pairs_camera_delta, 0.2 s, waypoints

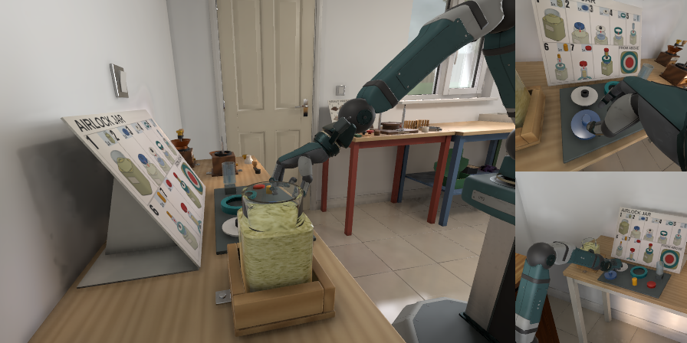R 63 58 525, -24 95 -20, -86 -11 49, 21, tips 15 21 124, 15 72 126, 6 43 74. Camera 267, -4 -96 -28

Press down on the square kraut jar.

position x=-5 y=+23 z=-5 rotation rx=+0.0 ry=-1.0 rz=-0.3 grip=-1 thumb thumb_x=+0 thumb_y=+0 thumb_z=+0 index index_x=+0 index_y=+0 index_z=+0 middle middle_x=+0 middle_y=+0 middle_z=+0
